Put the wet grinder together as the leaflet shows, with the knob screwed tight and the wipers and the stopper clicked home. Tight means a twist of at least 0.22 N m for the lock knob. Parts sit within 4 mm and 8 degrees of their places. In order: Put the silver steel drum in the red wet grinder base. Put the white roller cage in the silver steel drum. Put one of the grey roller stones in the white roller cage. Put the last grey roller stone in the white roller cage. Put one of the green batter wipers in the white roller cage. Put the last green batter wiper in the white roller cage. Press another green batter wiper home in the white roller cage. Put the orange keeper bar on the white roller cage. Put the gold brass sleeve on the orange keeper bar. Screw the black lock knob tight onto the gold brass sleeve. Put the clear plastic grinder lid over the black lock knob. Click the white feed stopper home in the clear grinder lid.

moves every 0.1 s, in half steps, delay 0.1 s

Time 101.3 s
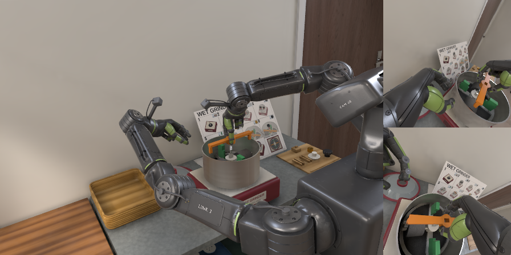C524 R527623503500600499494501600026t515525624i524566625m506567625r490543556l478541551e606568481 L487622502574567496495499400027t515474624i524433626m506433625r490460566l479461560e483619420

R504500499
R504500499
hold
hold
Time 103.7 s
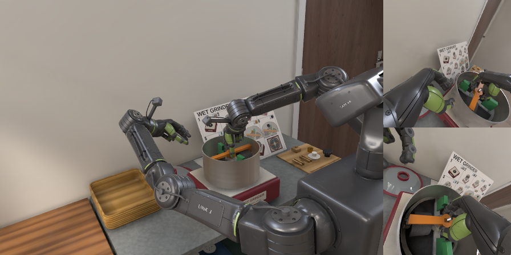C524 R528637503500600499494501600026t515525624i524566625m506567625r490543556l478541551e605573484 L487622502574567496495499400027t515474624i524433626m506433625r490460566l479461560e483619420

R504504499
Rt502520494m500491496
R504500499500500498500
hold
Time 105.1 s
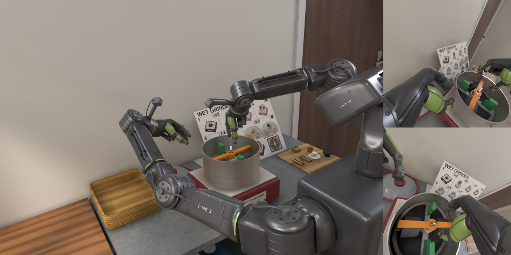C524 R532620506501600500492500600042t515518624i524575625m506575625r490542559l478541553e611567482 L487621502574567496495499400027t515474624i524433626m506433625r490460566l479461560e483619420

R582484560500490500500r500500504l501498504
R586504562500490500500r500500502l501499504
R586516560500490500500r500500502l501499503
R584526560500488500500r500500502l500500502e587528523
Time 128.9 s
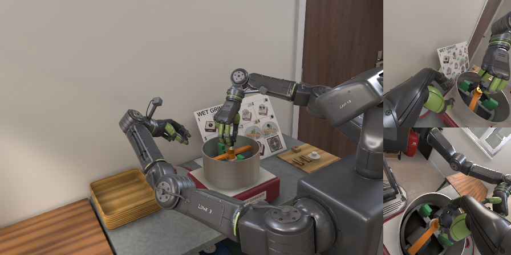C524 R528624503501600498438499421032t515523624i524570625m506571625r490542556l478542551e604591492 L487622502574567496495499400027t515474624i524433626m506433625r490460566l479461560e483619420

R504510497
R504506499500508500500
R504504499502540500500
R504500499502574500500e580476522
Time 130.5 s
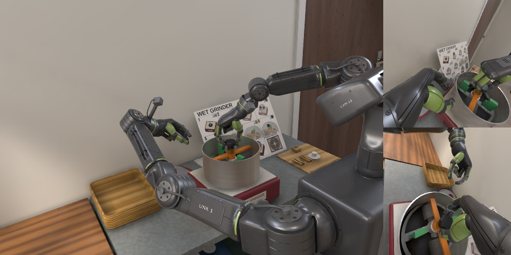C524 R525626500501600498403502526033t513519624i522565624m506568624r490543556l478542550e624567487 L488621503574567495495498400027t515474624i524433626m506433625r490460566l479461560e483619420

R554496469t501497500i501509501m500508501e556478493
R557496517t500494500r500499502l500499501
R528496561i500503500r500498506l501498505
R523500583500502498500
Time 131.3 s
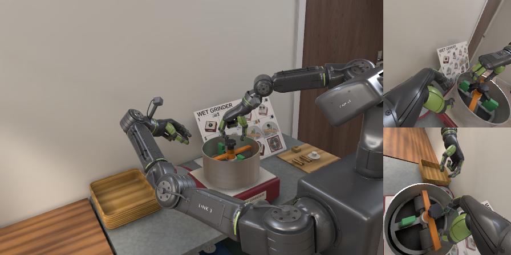C524 R530626512500600499403501526043t515517624i523576625m506574625r490541562l479540556e629571490 L488621503574567495495498400027t515474624i524433626m506433625r490460566l479461560e483619420

R476500435i500501500m500502501r500500502l500499502
R482496422r500500502l500499502
R478496422r500500502
R517496441t509511500r500499501e516472483
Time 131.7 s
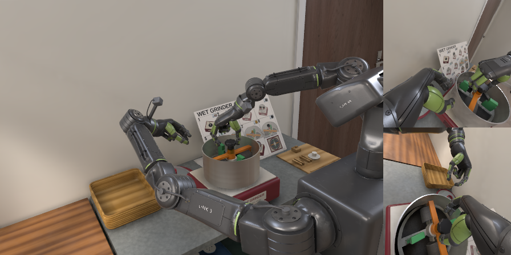C524 R523626500501600499403501526052t510509624i523576625m506576625r490541564l478539558e621568486 L487621502574567495495499400027t515474624i524433626m506433625r490460566l479461560e483619420

R564500470t504507500l501500501e562474493
R558498519t501502500r500500501e552500510
R526498561t499499500e518528526
R523500583e515536530
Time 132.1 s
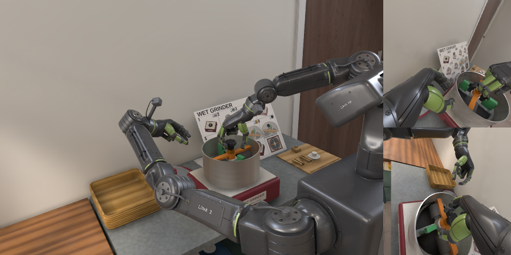C524 R530626497500600499403500525046t516518624i523576625m508583626r490540566l479539559e628564485 L487621501574567496495499400027t515474624i524433626m506433625r490460566l479461560e483619420

R531502580m498490498e518534526
R491502558i499492500m499492498e474528514
R439498528i499492500m500498500e426524503
R444496476i500498500m500501500e442502491
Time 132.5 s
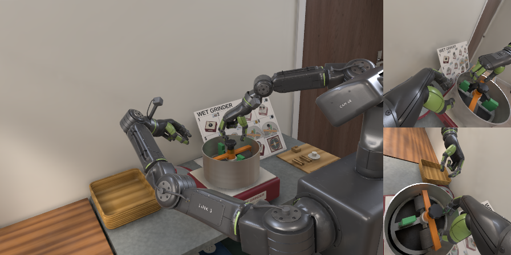C524 R530626512500600499403501526043t515517624i524576625m506575625r490541566l479539559e629570490 L488622503574567495495498400027t515474624i524433626m506433625r490460566l479461560e483619420

R476500437e483480482
R484498424i500501500m500501500e486472476
R478496420t507503501e476474475
R517498439t510511501e516472483
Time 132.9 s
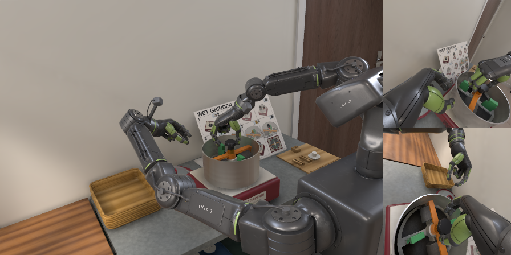C524 R523626500501600499403501526052t510509624i524576625m506576625r490541566l479539559e621568486 L487621502574567495495499400027t515474624i524433626m506433625r490460566l479461560e483620420

R564500470e562476495
R560498521t500502500e554504512
R528498561e520528525
R523500583t498499500e515536530
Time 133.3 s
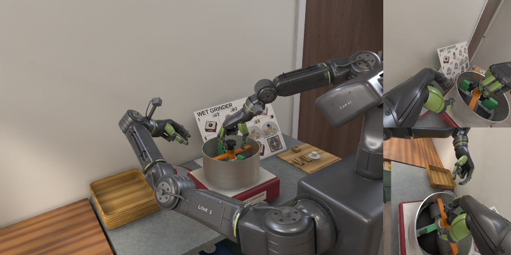C524 R530626497500600499403500525046t516518625i523576625m508583626r490541566l479539559e628564484 L487621501574567496495499400027t515474624i524433626m506433625r490460566l479461560e483619420

R529502581m497489499e518532526
R491502560m499492499e474530516
R441498527i499492500m500499500e426524503
R444498476i500498500e442502491
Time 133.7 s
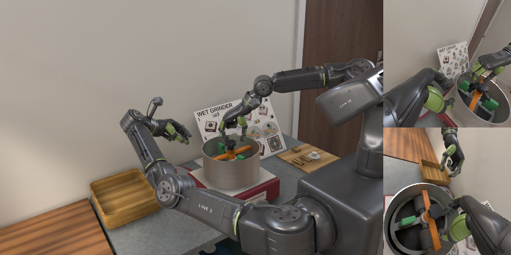C524 R530627512500600499403501526043t515517625i524577625m506575625r490541566l479539559e629570490 L488622503574567495495498400027t515474624i524433626m506433625r490460566l479461560e483619420

R476498435e483478480
R484498424i500501500e486472476
R478496422t507503500e476476475
R517496441t511511500e516472483
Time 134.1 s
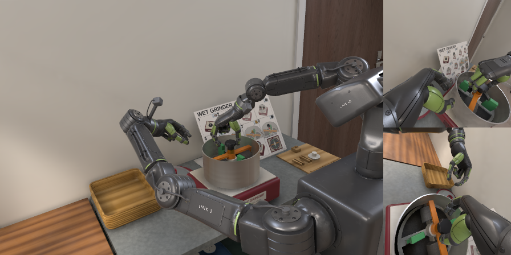C524 R523627500501600499403501526052t509509624i524576625m506576625r490541566l479539559e621568486 L487621502574567495495499400027t515474624i524433626m506433625r490460566l479461560e483620420

R564500470e562476495
R558500519t501501500e552502512
R528498561t498499500e520528525
R525500583e517536530
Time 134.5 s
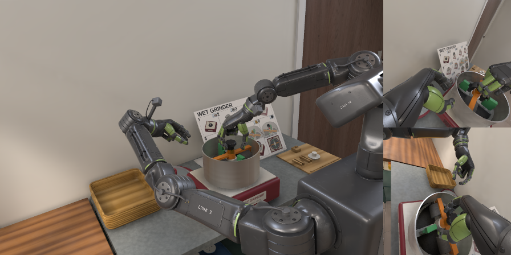C524 R530626497500600500403500525046t517518624i523576626m508583626r490541566l479539559e628563484 L487621501574567496495499400027t515474624i524433626m506433625r490460566l479461560e483619420

R531502580m498490498
R491502558i498492499m499492498
R439498528i499491499m500499500
R444498476i500498500
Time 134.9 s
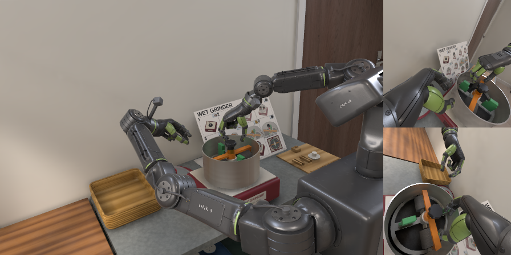C524 R530627512500600499403501526043t515517624i523576625m506575625r490541566l479539559e629570490 L488621503574567495495498400027t515474624i524433626m506433625r490460566l479461560e483619420

R476500437i500501500e483474478
R484498424m500501500e484466472
R478496420t507503501e476474473
R517496439t511511501e516474483
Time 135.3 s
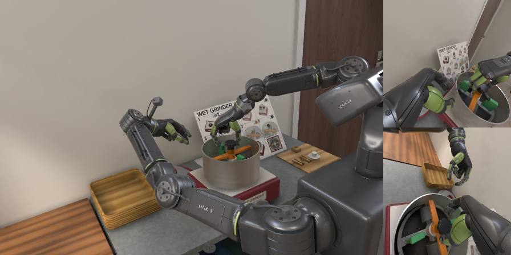C524 R523627500501600499403501526052t509508624i523576625m506576625r490541566l479539559e621567486 L487621502574567495495499400027t515474624i524433626m506433625r490460566l479461560e483619420

R564500470t505507500e562476495
R558498521t501502500e554502512
R528498562t499499500e520528525
R525500581t498499500e515536530
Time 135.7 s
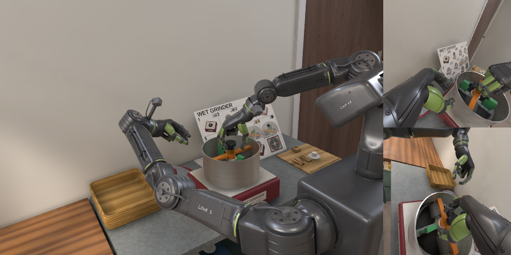C524 R530627495500600500403500525045t517518625i523577625m508580626r490541566l479539559e628563484 L486621501574567496495499400027t515474624i524433626m506433625r490460566l479461560e483619420

R530502578m498489499e518532526
R489502558i499491500m499491499e474530516
R439498528i499491500m500498500e426526505
R444498476i500498500m500501500e442502491
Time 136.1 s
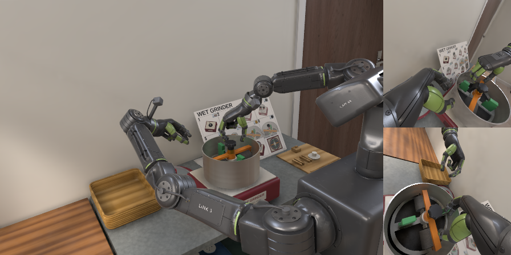C524 R530627512500600499403501526042t515518625i524576625m506574625r490541566l479539559e628570489 L488621503574567495495498400027t515474624i524433626m506433625r490460566l479461560e483619420

R476498437m500502500e483478480
R484496424i500501500e486470476
R480496422t508503500i500501500m500501500e476474475
R517496439t511511500e516472483
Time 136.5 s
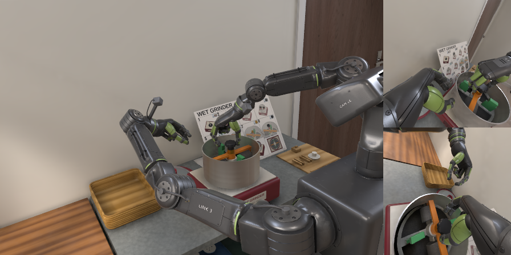C524 R524627503501600500403501526052t506508624i524575625m506576625r490541566l479539559e621567486 L487622502574567495495499400027t515474624i524433626m506433625r490460566l479461560e483619420

R564500470e562476495
R558498519t500502500e552502512
R526498561t499499500e518530526
R523500581t498499500e515538530
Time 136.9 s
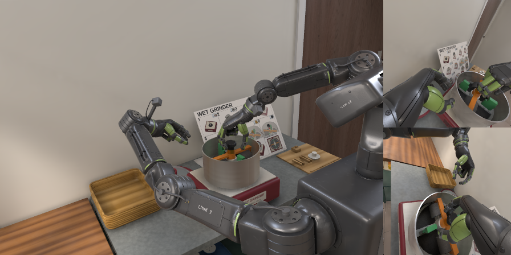C524 R530627497500600500403500525046t516518624i524576625m508583626r490541566l479539559e628563484 L487621501574567496495499400027t515474624i524433626m506433625r490460566l479461560e483619420

R530502578m498490498e520532525
R491502560i498492500m499492499e474528516
R440498530i498491500m500498500e426526503
R444498476i500498500m500501500e442504491
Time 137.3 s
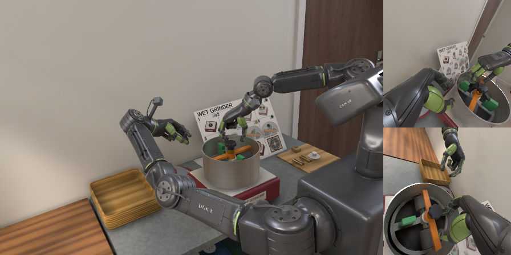C524 R530627512500600499403501526043t515518624i524576625m506575625r490541566l479539559e628570489 L487621503574567495495499400027t515474624i524433626m506433625r490460566l479461560e483619420

R478500437e483478482
R484496424i500501500m500501500e486470476
R480496420t509501501i500501500e476474473
R518496431t517506502e515472481
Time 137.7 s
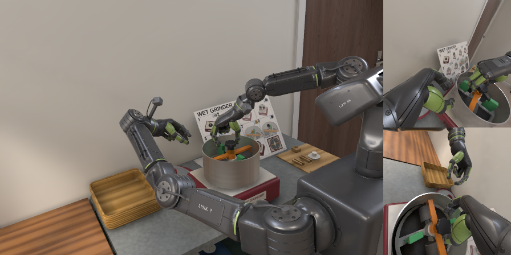C524 R524628502501600500403501526052t500509623i524576625m506576625r490541566l479539559e621567486 L487622503574567495495498400027t515474624i524433626m506433625r490460566l479461560e483619420

R561496460t515512501e560474493
R555498518t502503500e550502512
R519500558t498500500e514528524
R493502558e487528520
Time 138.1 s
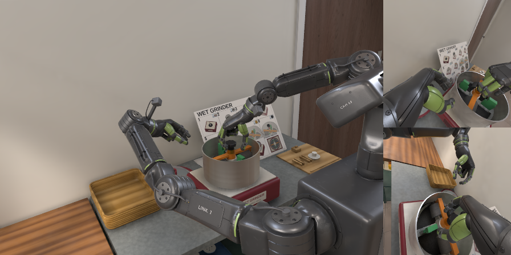C524 R530627496500600499403500525044t518518625i524576625m509578625r490541566l479539559e628563484 L487621501574567496495499400027t515474624i524433626m506433625r490460566l479461560e483619420

R485502545t498499500e479518509
R488502514m498494499
Rm499498500
Rm500500501
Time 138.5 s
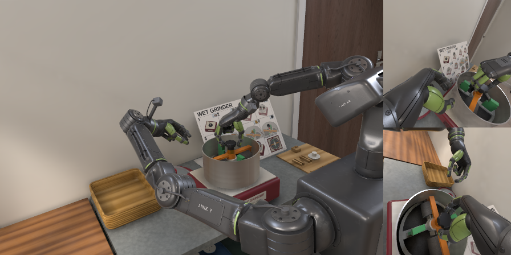C524 R528628504501600499403501526043t515517625i524576625m506576625r490541566l479539559e625567487 L487622503574567495495498400027t515474624i524433626m506433625r490460566l479461560e483619420

Rm500501500
R502498500
hold
R500500502
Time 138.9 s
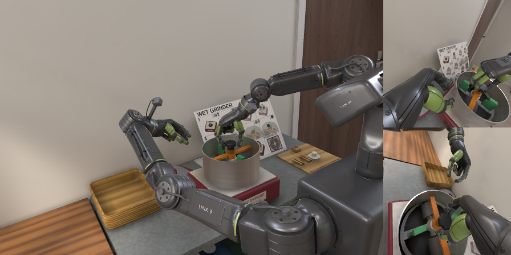C524 R528627503501600499403501526044t515517625i524576625m506576625r490541566l479539559e625567487 L487622502574567496495499400027t515474624i524433626m506433625r490460566l479461560e483619420

hold
hold
hold
Rt500505500i500495500m500495500
hold
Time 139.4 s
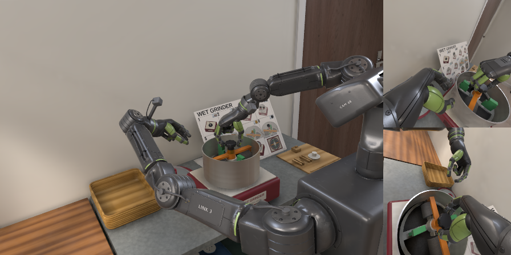C524 R527628503501600499403501526044t515517625i524576625m506576625r490541566l479539559e625567487 L487622502574567496495499400027t515474624i524433626m506433625r490460566l479461560e483619420

Rt500505500i500495500
Rt500500499i500495500m500496500
Ri500499500m500496500
R502498500m500496500
Rt500504500i500497500m500499500
Rt501515498i499492498m500496498r500500498l500501498
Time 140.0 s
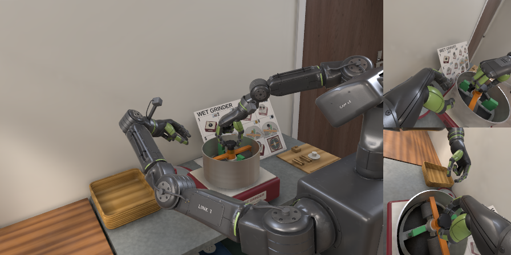C524 R527628503501600499403501526035t515520624i524570626m506569625r490541566l479539559e625567487 L487622502574567496495499400027t515474624i524433626m506433625r490460566l479461560e483619420

Rt501520496i499489497m500493497r500500497l500500497
Rt501518496
R502498500500516500500t501518496i499489498m500492498r500500497l501500498
R502498498500546500500r500500497l501501498e483466470
R502498498500568500500t502519495m500491497l501501498e476466465
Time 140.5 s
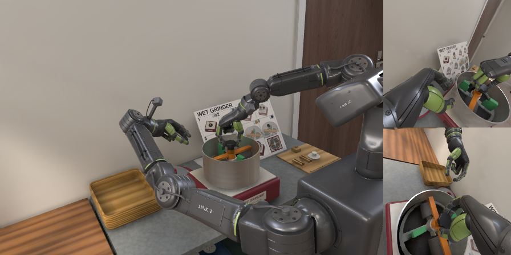C524 R528628503501600499406501535032t514522624i525569625m506568625r490540562l479539556e624566486 L487622502574567496495499400027t515474624i524433626m506433625r490460566l479461560e483619420

R502498500500576500500t506522495i497488497m500490497r500500497l500500498e470480474
R502498500502580500500t510524494i497488497m499488496l500500498e461496486
R502498500502580500500t513525493i497487496r500500497l500500498e455510495
R502496500500564500500m499488495l500501498e462516500
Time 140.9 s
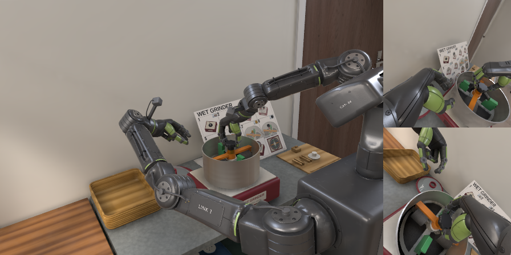C524 R527628503501600500439501580030t507522623i525568625m506569625r491540559l479540553e618561480 L487622502574567496495499400027t515474624i524433626m506433625r490460566l479461560e483619420

R502496500500532500500t516526493r499501498
Rt518526493
R504496499
Rt520527492r500501499l500501499
Li500498500
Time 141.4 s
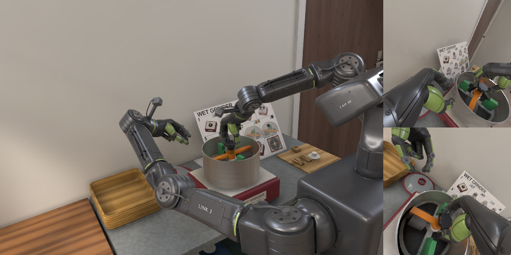C524 R527628503501600500456501590030t506522623i525567625m506568625r490541557l479541552e614563480 L487622502574567496495499400027t515474624i524433626m506433625r490460566l479461560e483619420

Rt521527492i496487496r500501499 Lt499508502i498489502m499509494
Lt500522502i497475501m499519478
Lt500532500i494469499m500520463
Lt500529497i494474496m501511461
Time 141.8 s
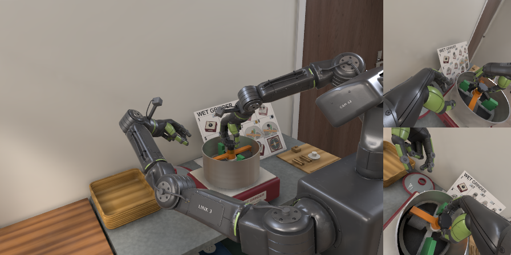C524 R528628503501600499456501590031t508522624i525568625m506568625r490542556l478542551e614563480 L487622502574567496495499400037t514483626i523420628m505443616r490460566l479461560e483619420

Lt500517497i494486497m501505473
Lm501501489
Lm500501495
hold
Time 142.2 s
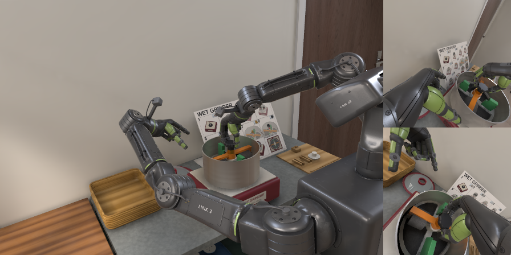C524 R528628503501600499456501590031t508522624i525568625m506568625r490542556l478542551e614563480 L487622502574567496495499400071t515511623i516395624m506456576r490460566l479461560e483619420

Lt500501500
hold
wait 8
Rt515522495i497488497m499490497r500501500e497508505 L494510513503502504500t500494501i500508502
R502494500t507508499i499496499m500496499 L486522526503504510500t500486501i500519502
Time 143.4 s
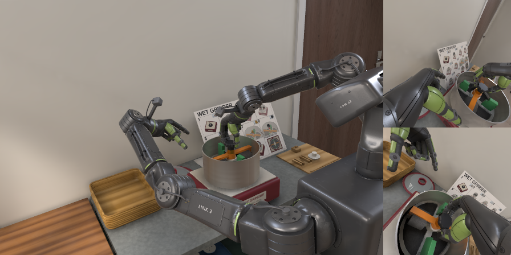C524 R528628503501600499456501590031t508522624i525568625m506568625r490542556l478542551e614563480 L487622502574567496495499400072t515512623i515394623m506456574r490460566l479461560e483619420

Rt500499500i500501500m500501500r500499500e497512509 L486526530507506521500t500485501
R502490500t500497500i500503500m500503500r500499500 L488524526513510530500i500512500
R502474498t500496500i500505500m500505500 L491522524515512532500
R504456499t504494500i500509500m500508500r500498502l500499501 L493518519515510534500t500497498
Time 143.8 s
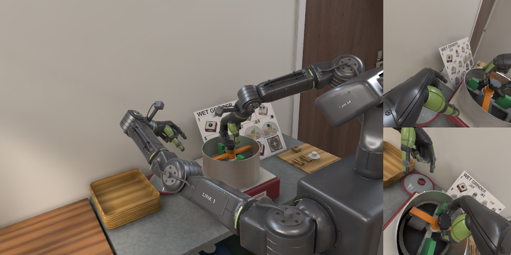C524 R527627504501600499457501590036t508519624i525569625m506570625r490542556l478542551e614565482 L483628508564577496490503401046t515496626i515413625m506456574r490460566l479461560e489609426

R515446504t506496500i499507500r500499506l501498505 L493518517513510534500t500498500i500506500l500500499e524476514
R528446514500498500500t505499500i499504500r500499506l500499504 L493520517513512534500t501483500i501519499m500500498r500500498l501499498e520488513
R553462528500494500500t503501500l500499503 L497518519515512534500t500493500i500505500m500501500r500500499l501500500e501514506
R573482541500490500500r500500502l500500502 L495522519515512534500t500500499i500493500m500500501r500500501l500500501e491532497
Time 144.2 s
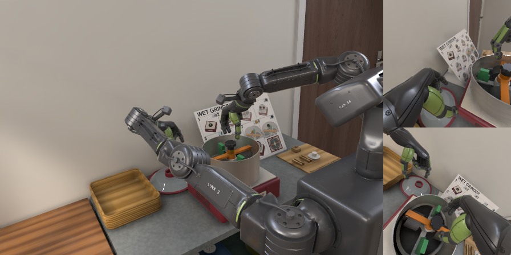C524 R530617505501600499457501590048t513514624i524578625m506577625r490540561l479540555e618562481 L479633513543590500479510403036t515491625i515423625m506456574r490460566l479461559e494604430

R584504548498484500500t501501500r500500502 L495522519513510534500t500506500r500500501
R591518551498480500500r500500502l500500502 L495520519515510532500
R591530551500478500500r500500502 L495524517515512532500
R589534549500478500500r500500502l500500502e594544522 L492522515515512534500
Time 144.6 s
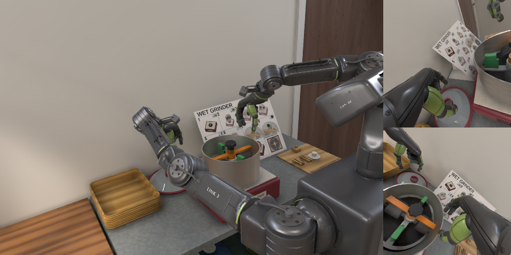C524 R548617515500600499447501585047t514515624i524578625m506578625r490540564l478540557e637566487 L477638518519598508467514407039t515490624i515416625m506456575r490460566l478461560e491611429

R586538547500478500500e589548515 L492522513513510534500
R586542545500478500500e585554511 L492524513513510532500
R584544546500478500500e578556506 L492526515515512532500
R582546546500478500500l501499501e573556501 L492526515515512532500
